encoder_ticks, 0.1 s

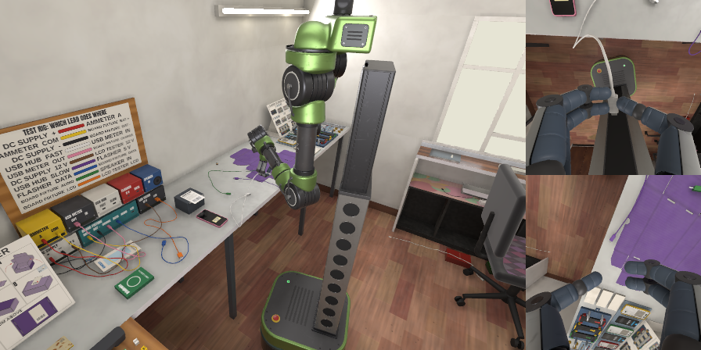R joints 61 19 83 -41 -108 -87, 256 -679 1035, 0 0 -100, 97 25 0, 28, tips 0 -23 129, 12 22 130, -12 22 130. L joints -42 -10 123 36 -93 123, 289 -51 1067, 0 0 -100, -29 -96 0, 7, tips 0 13 128, 12 -11 130, -12 -11 131. Torso joints 826. Base. Camera -78 1079 1757, 28 -82 -50, -94 -33 2
2742,2263,2994,1583,818,1061,28,0,-23,129,12,22,130,-12,22,130,1576,1940,3443,2456,987,3446,7,0,13,128,12,-11,130,-12,-11,131,826,0,0,2048

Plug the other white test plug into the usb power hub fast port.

2714,2198,3070,1612,784,1173,27,0,-23,129,12,21,130,-12,21,130,1578,1939,3444,2457,986,3445,0,0,8,126,12,-7,128,-12,-6,129,826,0,0,2048
